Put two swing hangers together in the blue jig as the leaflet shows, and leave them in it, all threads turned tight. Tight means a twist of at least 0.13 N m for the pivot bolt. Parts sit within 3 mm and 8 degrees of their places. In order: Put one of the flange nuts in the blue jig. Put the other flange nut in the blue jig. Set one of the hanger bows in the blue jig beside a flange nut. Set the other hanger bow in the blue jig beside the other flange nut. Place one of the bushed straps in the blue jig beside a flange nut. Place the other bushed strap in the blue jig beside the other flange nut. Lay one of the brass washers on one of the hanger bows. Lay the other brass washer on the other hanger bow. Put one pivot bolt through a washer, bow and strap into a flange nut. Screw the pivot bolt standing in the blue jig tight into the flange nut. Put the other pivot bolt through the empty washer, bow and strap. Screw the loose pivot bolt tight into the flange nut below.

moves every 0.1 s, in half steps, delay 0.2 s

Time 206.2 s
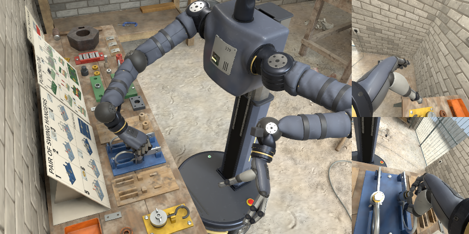C544 R469743455499600501597501474006t517530606i518560607m507544574r490541566l479539559e462694532 L542697372427561469451484586096t515512623i521394624m504394625r487393622l472396602e643656417

R498500504497604500500t500506498i501492497m500500497r500500497l501501497
R501500502497602500500t501506498m500500497r500500497e499542571
R501500502497604500500m500500497r500500497l500500498e529572548
R498500501499606498500m500500497r500500497l500500498e544578527
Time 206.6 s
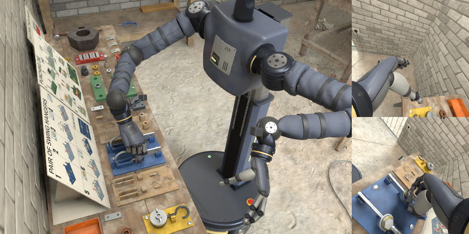C544 R468743456499600501553501415004t517532606i518559607m507544569r490540562l479540555e456699551 L542696373427561469451485586096t515512623i521394624m504394625r487393622l472396602e643656417

R497500502500608500500
R498500501500610503500m500500497r500501497l500501498
R501500502500610503500
R501500502500584503500e530522464
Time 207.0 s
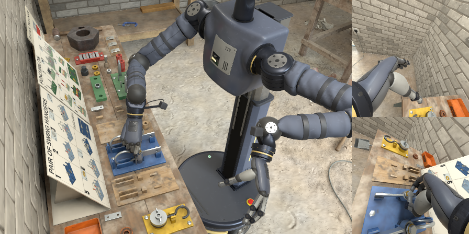C544 R468743456501600501478501402004t518533606i518559608m507544566r490540559l479540553e463713557 L542697373427561469451485586096t515512623i521394624m504394625r487393622l472396602e643656417

R500500500500540503500m500501498r500501499l500501499
R500500500501510502500
hold
Rr499501499
